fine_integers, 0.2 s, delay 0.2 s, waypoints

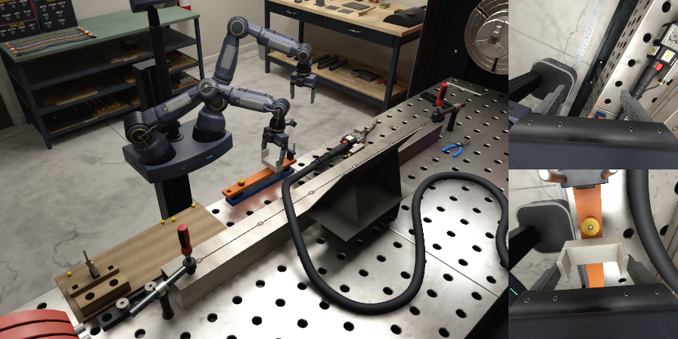R 416 213 982, 0 -21 -98, 100 1 0, 101. L 275 530 1100, 0 0 -100, 94 35 0, 92. Base. Camera 1516 -765 1988, -63 50 -59, 64 77 -2
41554,21263,98186,21033,21202,-2231,10146,27474,52990,110018,17934,25782,30,9244,0,0,0

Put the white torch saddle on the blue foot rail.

41514,21176,98032,20934,21236,-2269,9171,27463,52939,110012,17959,25742,39,9244,7,38,0
